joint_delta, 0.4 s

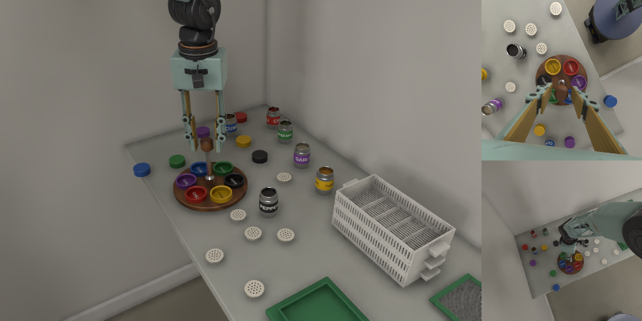R joints -17 41 105 0 34 -36, 754 226 157, 0 0 -100, -80 60 0, 52. Torso joints 166. Camera 406 -578 694, 40 72 -57, 86 -50 -3

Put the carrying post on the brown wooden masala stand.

R500500500500501443460
